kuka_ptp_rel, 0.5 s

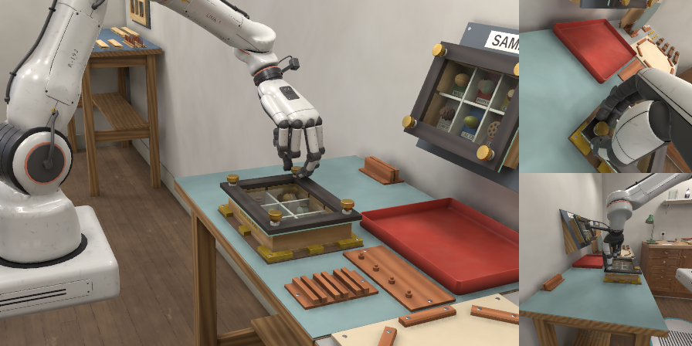R joints -22 22 98 -63 83 88, 623 82 91, -2 0 -100, 29 -96 -1, 32, tips 21 40 177, 33 93 178, 9 93 178, -14 57 94, -30 56 84. Torso joints 469. Base. Camera 14 -1145 555, 37 87 -33, 92 -39 1

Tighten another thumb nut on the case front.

PTP_REL {A1 6.82, A2 -13.00, A3 17.25, A4 9.72, A5 -40.97, A6 -26.52}
GRIP(31.1)
